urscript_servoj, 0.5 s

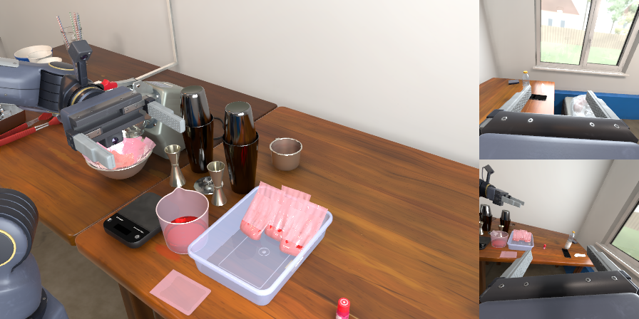R joints -18 1 -13 121 82 58 34, 399 -27 350, 31 95 -7, 87 -26 41, 110. L joints 55 -43 -14 134 76 66 70, 282 360 369, 100 -5 -7, -5 -100 1, 110. Torso joints 395. Camera 732 49 683, -55 62 -56, 77 64 -4
servoj([-0.3094, 0.0173, -0.2253, 2.1170, 1.4282, 1.0085, 0.5937]) # right
rq_move(0) # right
servoj([0.9672, -0.7468, -0.2434, 2.3435, 1.3345, 1.1596, 1.2190]) # left
rq_move(0) # left
set_torso([0.395])

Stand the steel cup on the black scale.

servoj([-0.3502, 0.0153, -0.2635, 2.1155, 1.4261, 1.0069, 0.5997]) # right
servoj([0.9673, -0.7513, -0.2405, 2.3412, 1.3320, 1.1587, 1.2277]) # left
set_torso([0.448])
